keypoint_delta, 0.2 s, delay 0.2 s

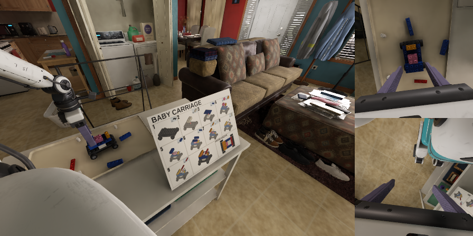R 250 244 -51, 0 100 0, -82 0 57, 128. L -401 433 406, 1 100 1, 64 0 -77, 77. Base. Head 35 38. Camera 530, 0 62 79, 100 0 0

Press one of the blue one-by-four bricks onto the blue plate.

R500500500 L535504526549491544540492535 B500500500
